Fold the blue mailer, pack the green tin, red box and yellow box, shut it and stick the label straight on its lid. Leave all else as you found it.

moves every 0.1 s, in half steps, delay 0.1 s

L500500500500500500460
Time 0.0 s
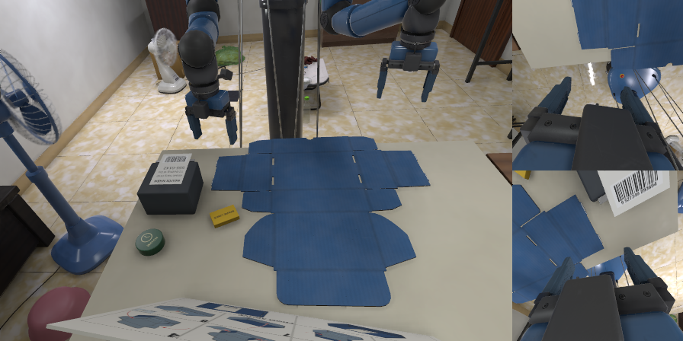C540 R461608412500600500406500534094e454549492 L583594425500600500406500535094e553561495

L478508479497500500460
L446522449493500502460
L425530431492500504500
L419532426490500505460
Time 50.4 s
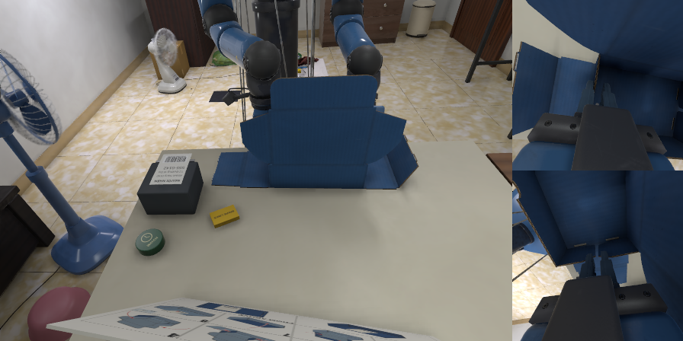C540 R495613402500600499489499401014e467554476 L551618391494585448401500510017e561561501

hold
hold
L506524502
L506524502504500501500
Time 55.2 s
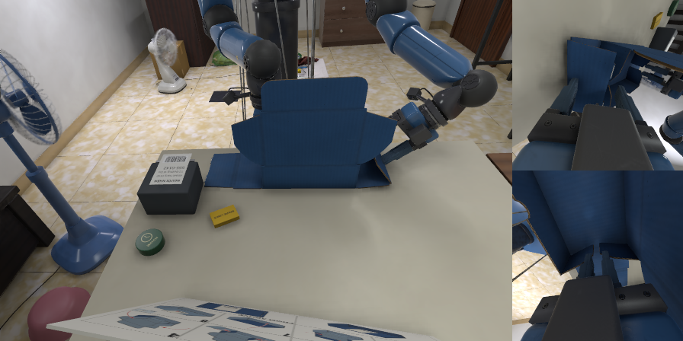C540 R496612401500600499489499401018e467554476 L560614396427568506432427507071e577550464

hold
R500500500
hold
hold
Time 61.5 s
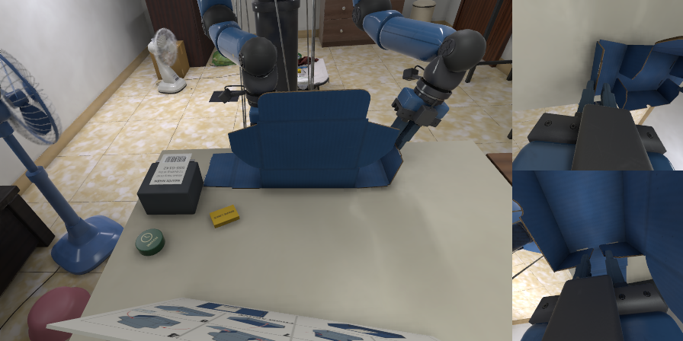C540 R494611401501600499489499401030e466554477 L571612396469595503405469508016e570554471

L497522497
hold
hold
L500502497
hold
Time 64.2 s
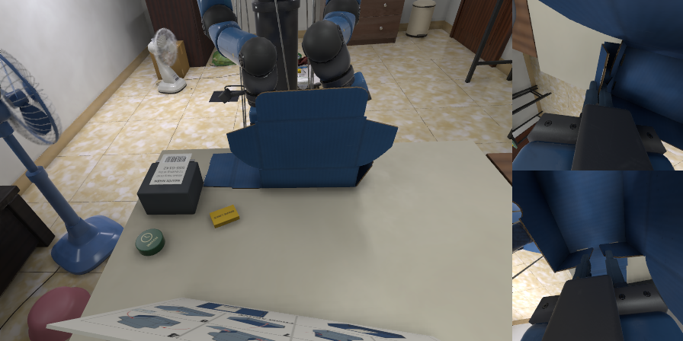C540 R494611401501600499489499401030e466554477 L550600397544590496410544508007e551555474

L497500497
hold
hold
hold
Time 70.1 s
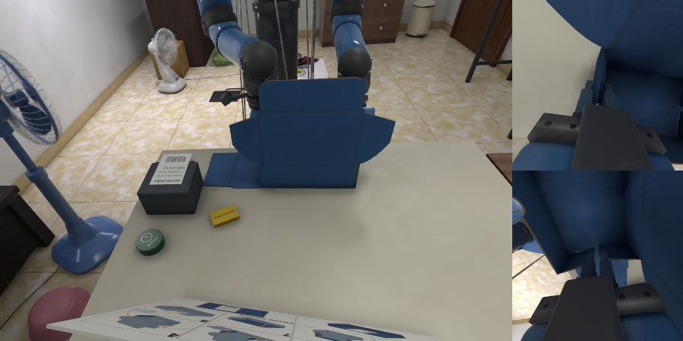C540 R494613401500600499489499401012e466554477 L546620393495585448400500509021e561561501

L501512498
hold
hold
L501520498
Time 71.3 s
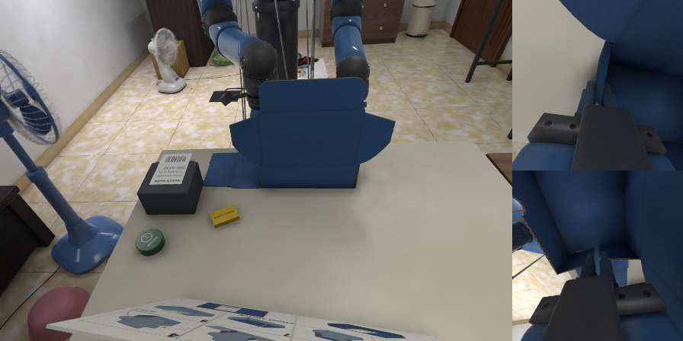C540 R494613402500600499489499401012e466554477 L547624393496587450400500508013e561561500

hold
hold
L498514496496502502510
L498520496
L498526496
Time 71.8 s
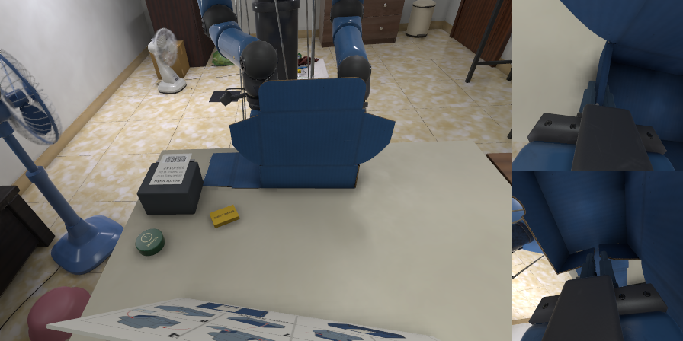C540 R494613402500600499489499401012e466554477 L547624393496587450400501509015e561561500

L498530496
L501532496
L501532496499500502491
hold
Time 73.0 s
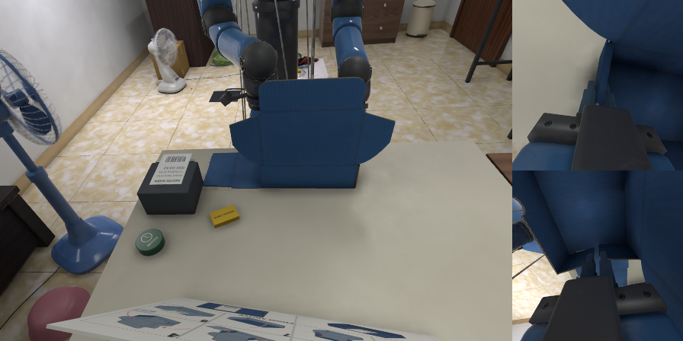C540 R494613401500600499489499401012e466554477 L547625393496587451400500509013e561561500

L498506496496500502493
L498508496
L498516496496500502510
L498522496
L498530496
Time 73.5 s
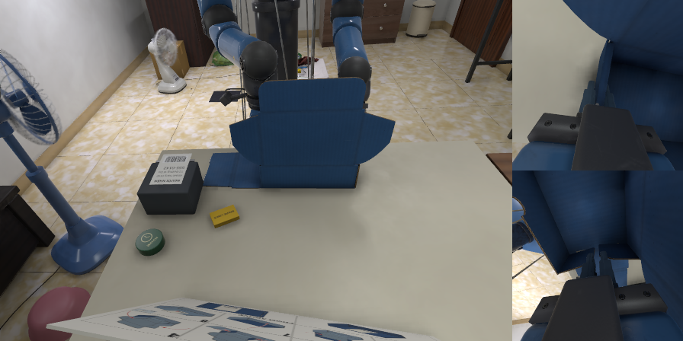C540 R494613402500600499489499401012e466554477 L547625393496587451400500509013e561561499

R495526503 L498536496
L501536496496500502494
L501536496
hold
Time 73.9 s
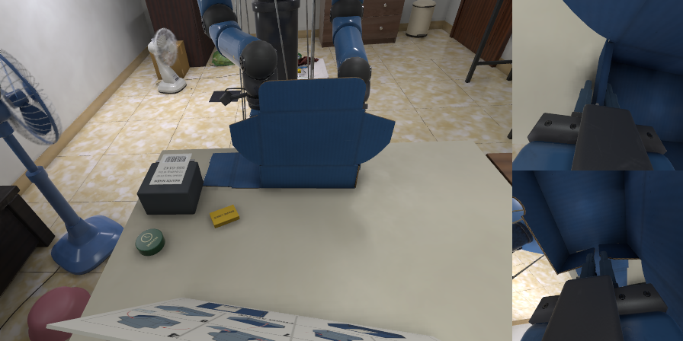C540 R494613402500600498489498401012e466554476 L547625393495587451400500509023e561561499

hold
hold
hold
R489500504 L500520494
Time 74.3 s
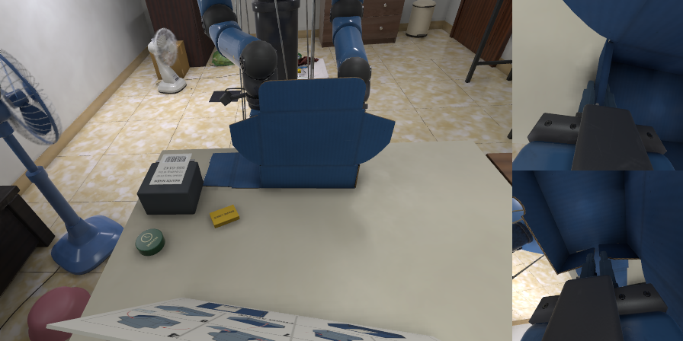C540 R494613402500600498489498401012e466554477 L547625393496587451400500509015e561561499

R482478506504504501488 L498506496
R477474512503516500500 L500498494
R473478519500530500500 L500496494
R464496530500546500500 L504496498
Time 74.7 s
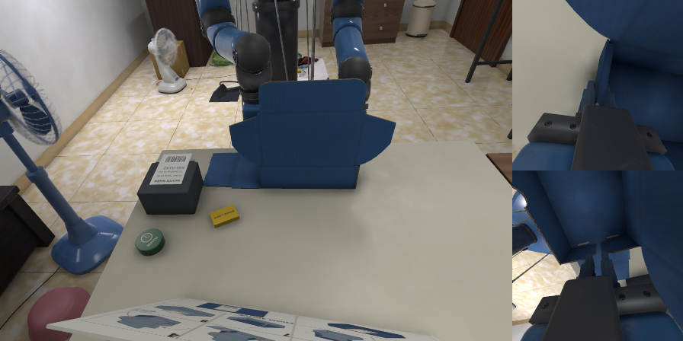C540 R489608404500600500477500403004e464556480 L547625392495587451400500509015e561561500

R458512538500556500500 L513498500
R457520535500560500500 L525500498
R457522526502560501500 L531500497
R456524518502560501500 L529502496498500499497
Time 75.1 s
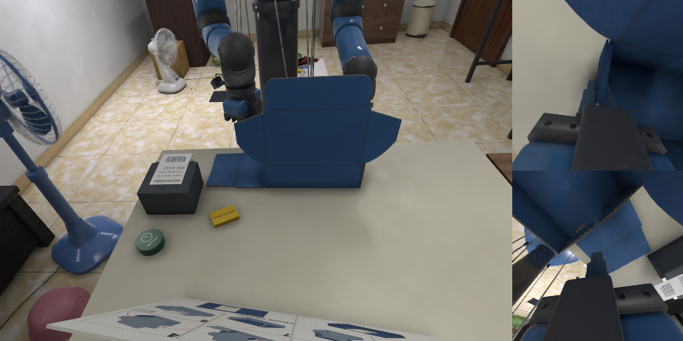C540 R479611412500600500437500422000e460559489 L551624392495586449400500509014e561561501

R458524509500562500500 L527502496498500499508
R457526501500562500500 L523502498
R455526491500560500500 L516502500
R454526480499560502500 L508506499
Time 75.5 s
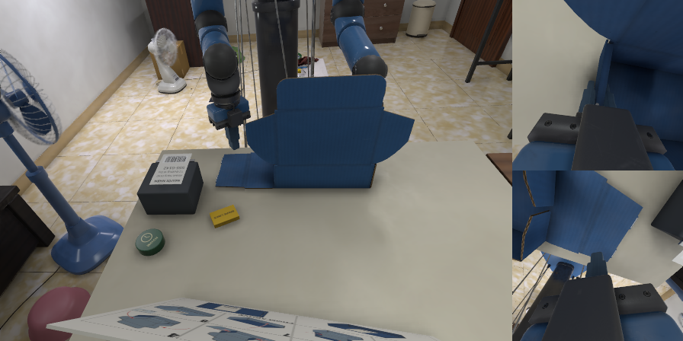C540 R470617412500600500408501460000e457559491 L556624392496586449400500509014e562561500

R456526471499560502500 L503510500
R458526469500560500500 L500510500
R461524472500556500500
R476514482499534502500
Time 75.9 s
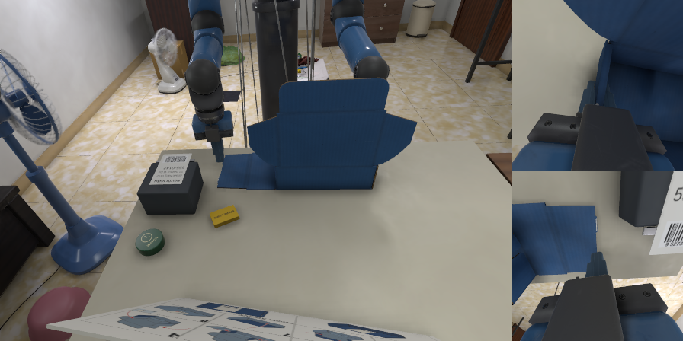C540 R460623406500600500400500504000e456558485 L557625391496586450400500509014e562561500

hold
R500500500
R502500501500500500500
hold
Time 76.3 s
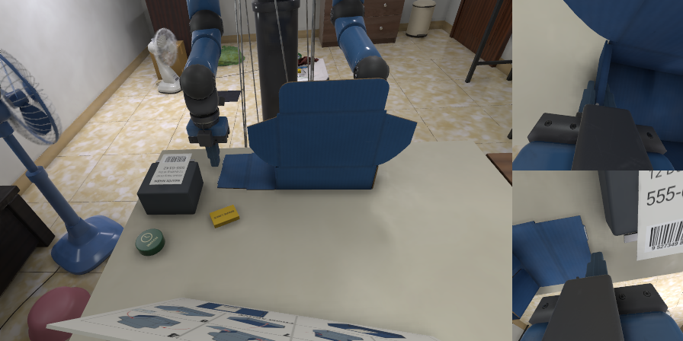C540 R459623405500600500400500509000e455558485 L557625391496586449400500509014e562561500

R501502498
R500516494 L500508503
R501530490500498500500 L500510503
R501526493
R501514498
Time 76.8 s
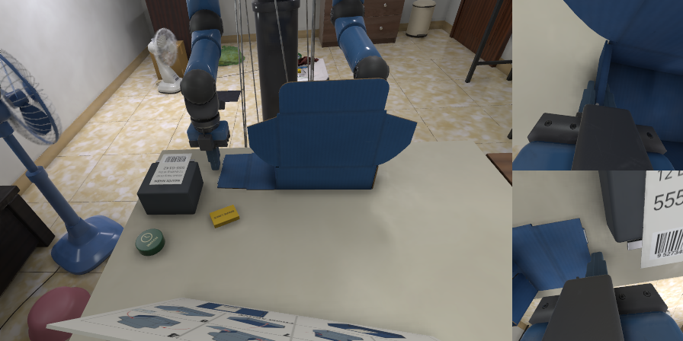C540 R459627404500600500400500509000e455557483 L557625391496586449400500509014e562561500

R500506500
R503504500
R510506501
R517506499
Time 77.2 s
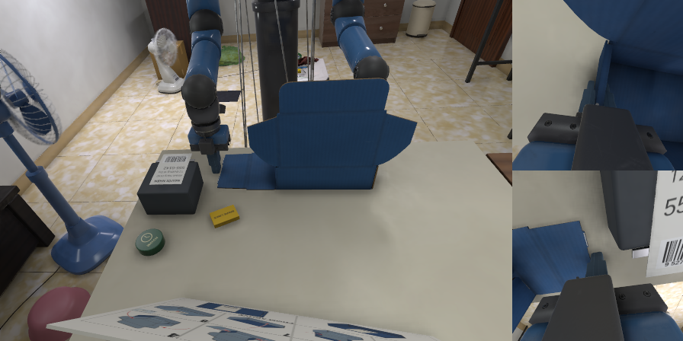C540 R459628404500600500400500509000e456557483 L557625391496586449400500509014e562561500

R517506499
R511504499 L500510503499500502500
R510492501
R511478499
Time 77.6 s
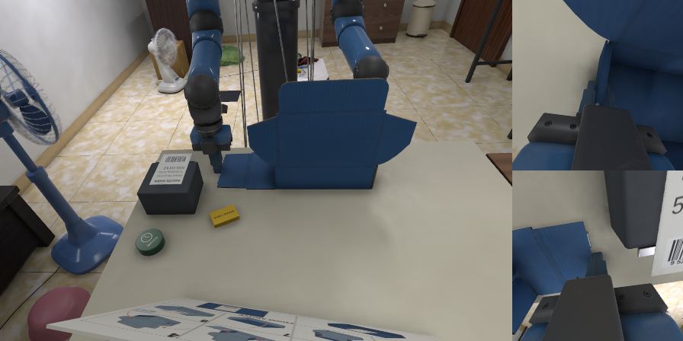C540 R460628404499600500400499509000e456557483 L557625391496586449400500509014e562561500

R513466498501500493500
R517464499500500484500
R523466498499500476500 L496510502
R527470496497500469500
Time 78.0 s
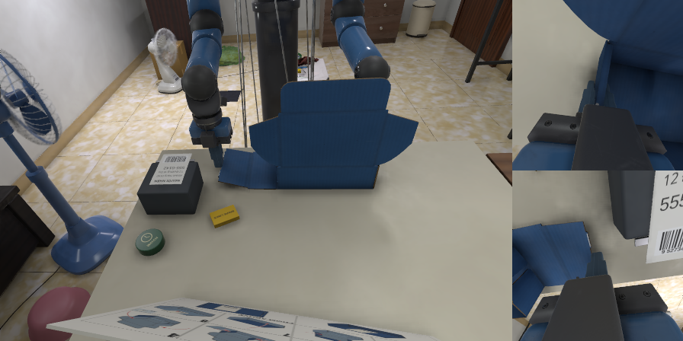C540 R462621404506600500401506509000e455557483 L557625392496586449400500509014e562561500

R531474497497500469500
R534480497499500470540
R539490497498500472540
R539498497498500475540
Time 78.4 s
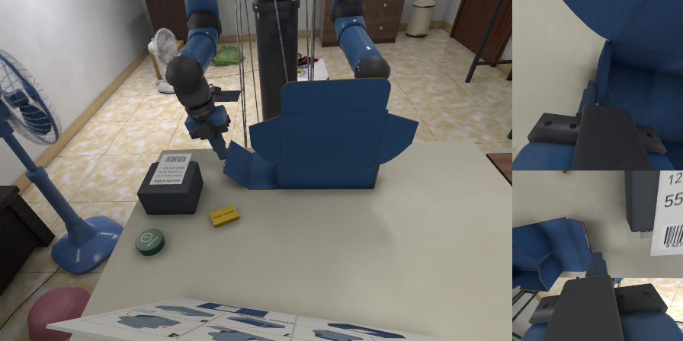C540 R468615403527596498404527508000e454558484 L557625392496586449400500509014e562561500

R537502497499500476540
R532506496499500476540
R527504496498500477540
R523500498497500482529
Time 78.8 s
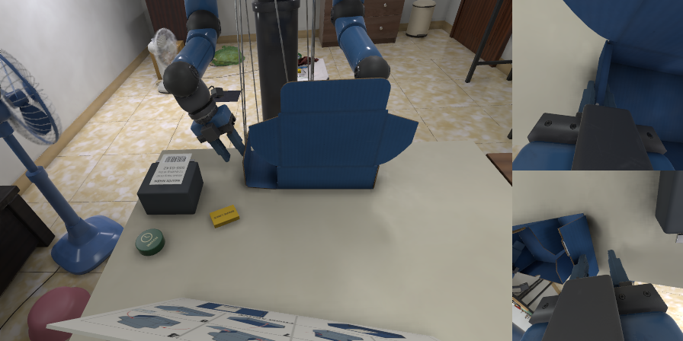C540 R476616402544590497411544508053e453557484 L557625392496586449400500509014e562561500

R521496497499500483500
R518492497499500486500
R518490497499500486500
R517492499500500487500
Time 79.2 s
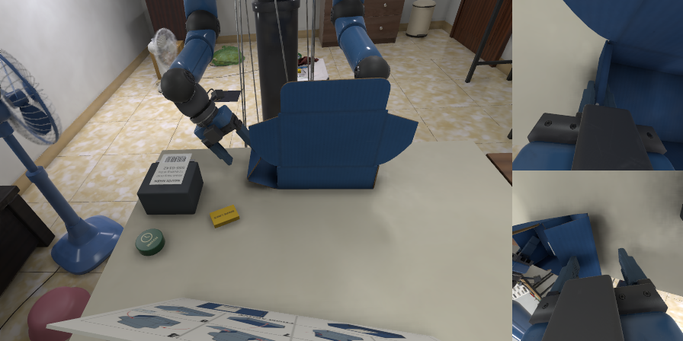C540 R480614402555584496417555507074e453557484 L557625392496586449400500509014e562561500

R510496498499500492500
hold
hold
R518508500500502487500
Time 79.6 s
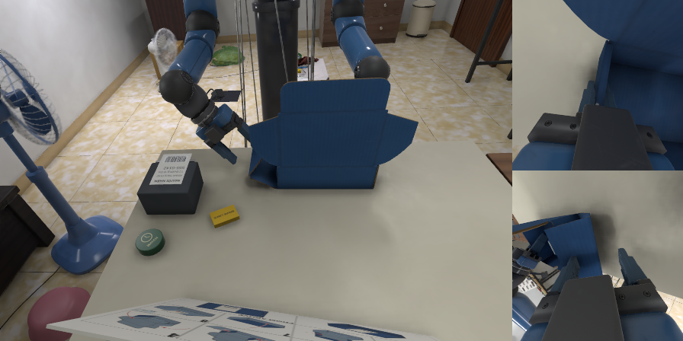C540 R481614402559581495420559507074e452557484 L557625392496586449400500509014e562561500

R534512500499502476500
R543512499498500480500
R547506498499500489495
R544496498500500497500
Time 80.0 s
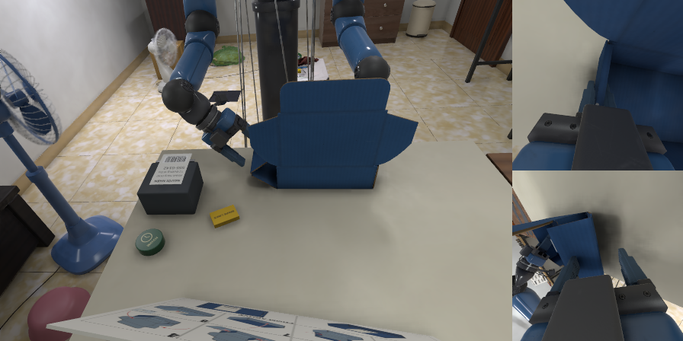C540 R489615402569572494428569507074e453557483 L557625392496586449400500509014e562561500

R537490497499500507490
R534486494496504515500
R533486492490508518494
R532488490488510524500
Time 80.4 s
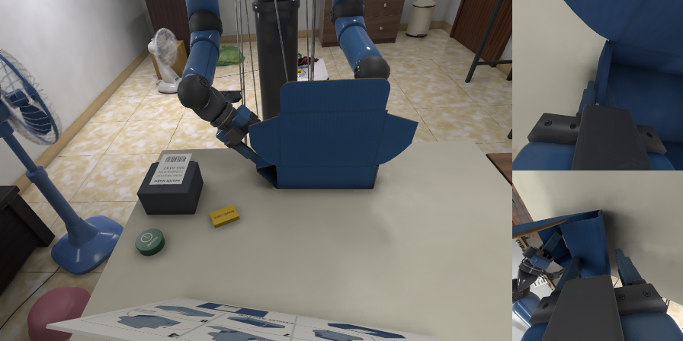C540 R497613401564576491424565507059e456558486 L557625392496586449400500509014e562561500

R528490492488512529494
R523494491487510531500
R522496490486508532496
R518500491486508532500
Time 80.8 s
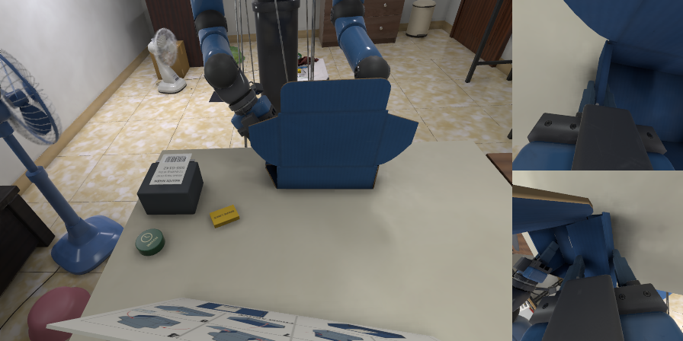C540 R503611399545587479412547508050e459559490 L557625392496586449400500509014e562561500

R515504492486508532496
R508510491484506531500
R502516491481506529496
R498522493481506529500
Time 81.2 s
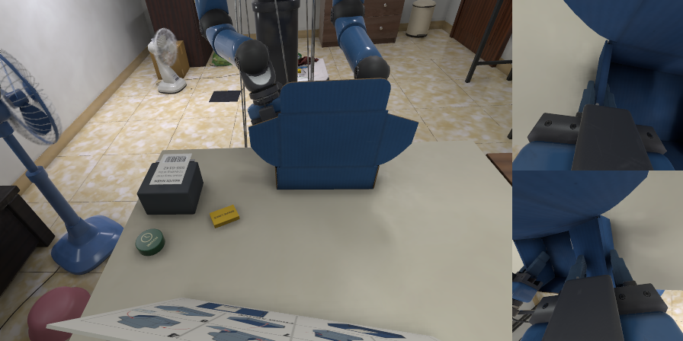C540 R505612398521592466404525508044e462559492 L557625392496586449400500508014e562561500

R498524493480504527494
R496522492479502522500
R498524493481500516490
R493522496488500511500
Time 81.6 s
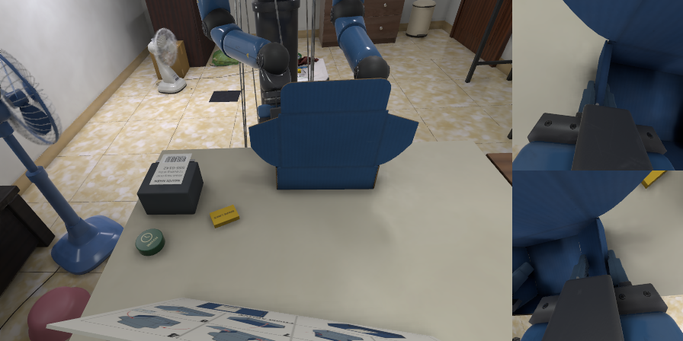C540 R504615397502587451401507509034e463559494 L557625392496586449400501508014e562561500

R496526499498500506490
R493528499500500506489
R493530499502500507500
R494528500
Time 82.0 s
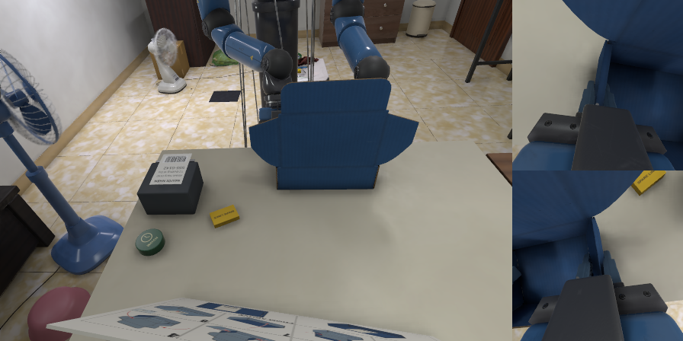C540 R502618396497585448400502508022e463559495 L557625392496586449400500508014e562561500

hold
R497516500
hold
R497514500
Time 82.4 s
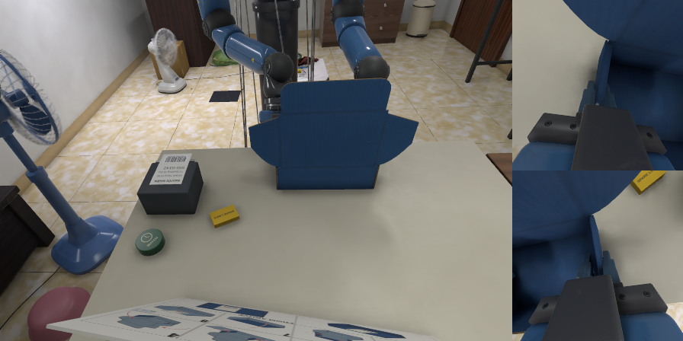C540 R502619396496585448400501508021e463559494 L557625392496586449400500508014e562561500

hold
hold
R497524497
R497536495
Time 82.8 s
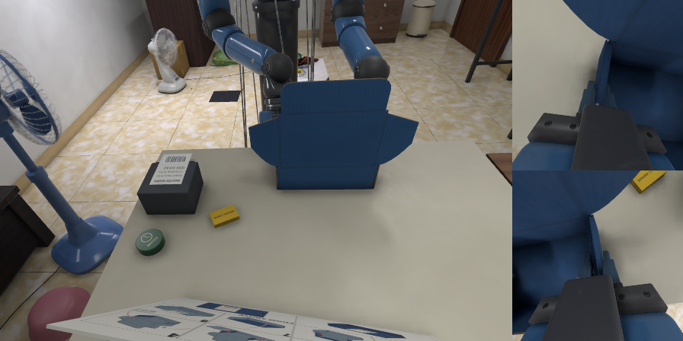C540 R502620396496585448400501508021e463559494 L557625392496586449400500508014e562561500

R497540497502500501490
R498538499503500500479
R497534500
R497534500
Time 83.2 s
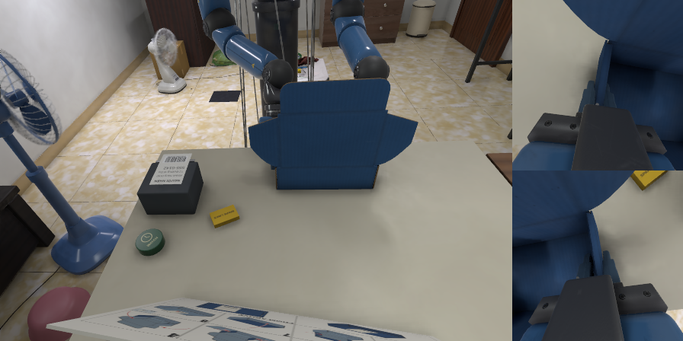C540 R502624396496586448400501508021e464559493 L557625392496586449400500508014e562561499

R496524499502500501500
R497516497
hold
R500514497
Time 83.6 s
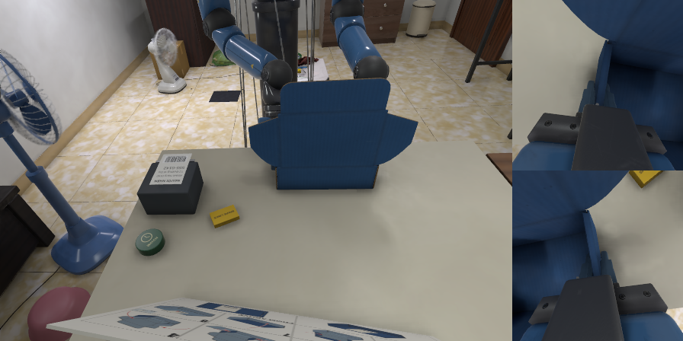C540 R501624396496586450400500508014e464559493 L557625392496586449400500508014e562561500

hold
R500516497
R500522497
R500530497
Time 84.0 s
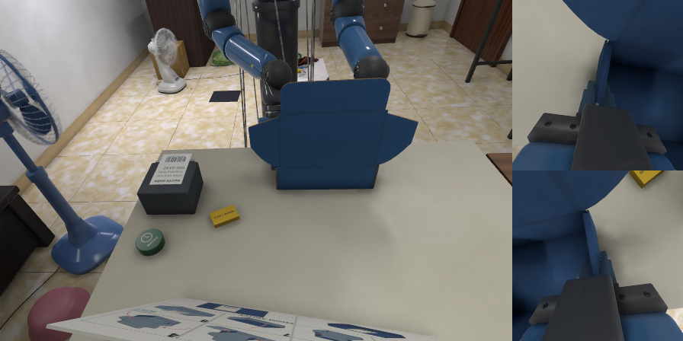C540 R501624396496586450400500508013e464559493 L557625392496586449400500508014e562561500

R500534497
R500538497
hold
hold
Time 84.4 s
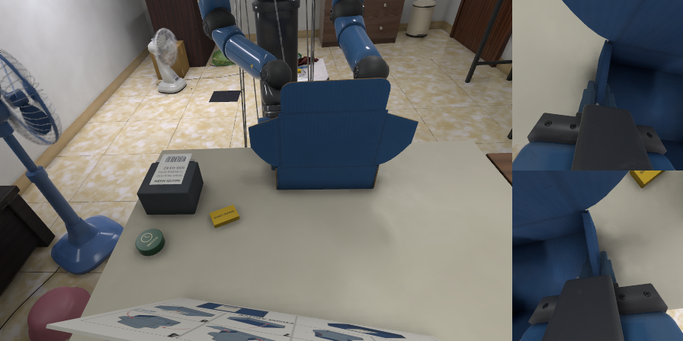C540 R501624396496586450400500508013e464559493 L557625392496586449400501508014e562561499

hold
R500526497
R500516497
R501514498
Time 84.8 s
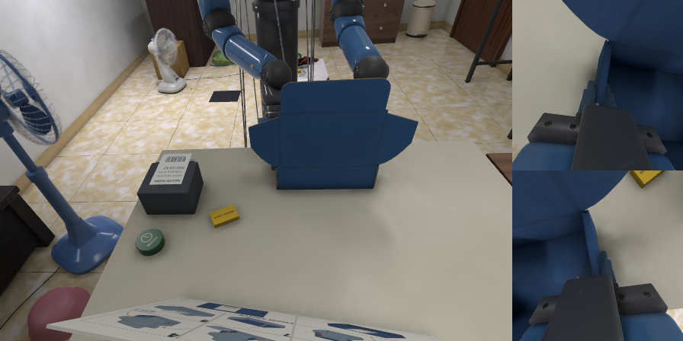C540 R501624396496586450400500508012e464559493 L557625392496586449400500508014e562561500

R503514497
hold
R503516497497500500510
R503522497
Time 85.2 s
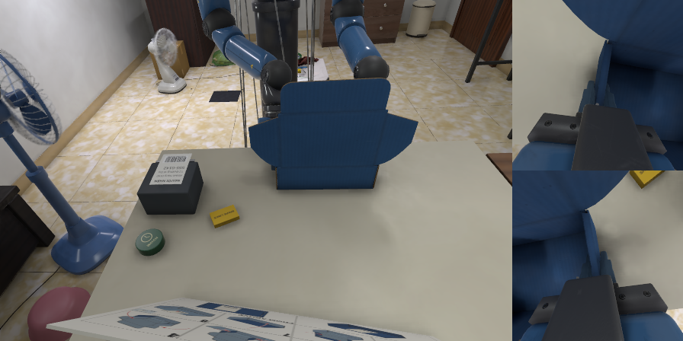C540 R501624396496586450400500507012e464559493 L557625392496586449400500508014e562561500

R503530497
R501536498
R500536497
R497536497497502503491
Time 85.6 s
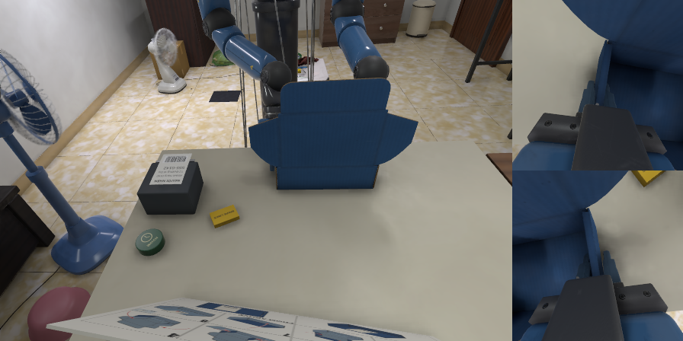C540 R501625396498586450400501507022e464559493 L557625392496586449400500508014e562561500

hold
hold
R495534496495504503500
hold
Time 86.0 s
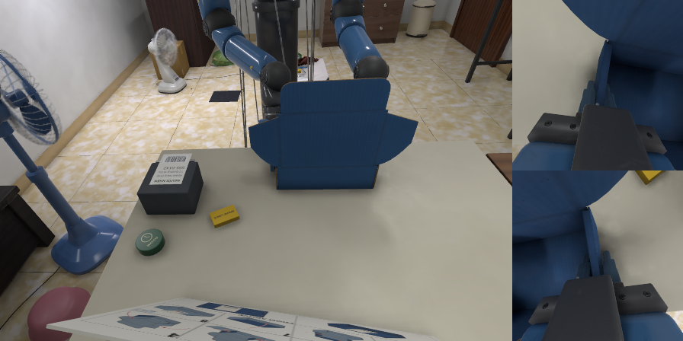C540 R502625396498587451400501506017e464559492 L557625392496586449400500508014e562561500

hold
hold
R497520495495504503492
R497508495495504503492
R497504495493502502492
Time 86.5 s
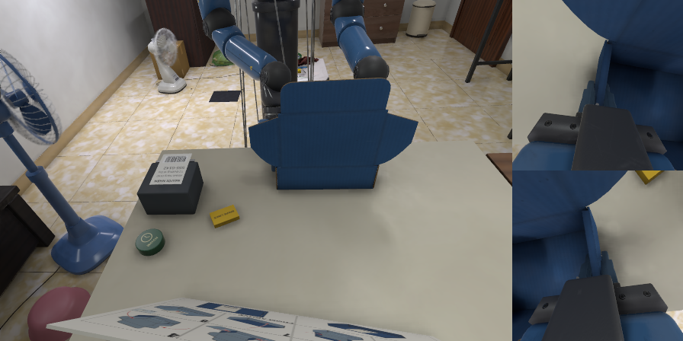C540 R501625396498587451400501507015e464559493 L557625392496586449400500508014e562561500

R500504494493502502493
R501506496493500502493
R502508494
R502514494494500500510
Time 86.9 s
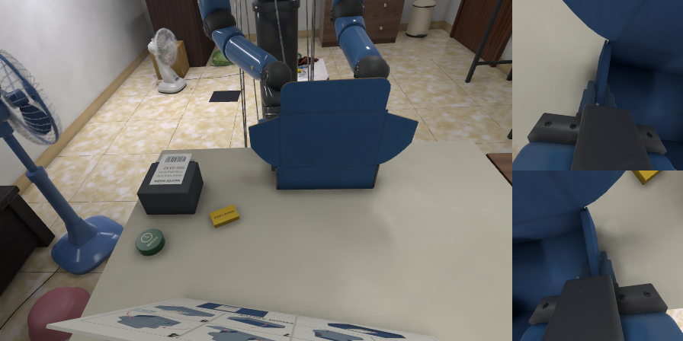C540 R501625396496587451400500508013e464559493 L557624392496586449400500508014e562561500

R501522496
R501530496
R501538496
R498540496494502500495
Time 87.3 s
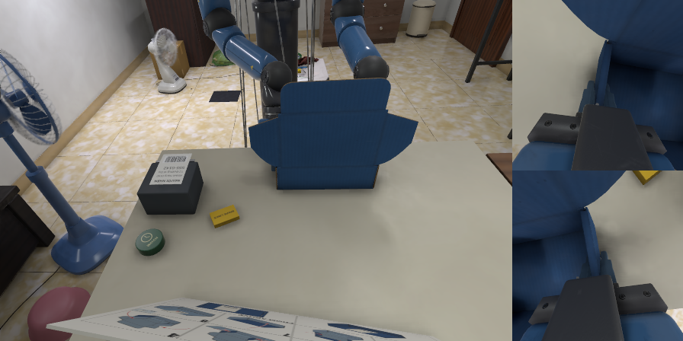C540 R501625396497587451400501507023e464559492 L557625392496586449400501508014e562561499

R497540497493502502500
hold
R495540496
hold
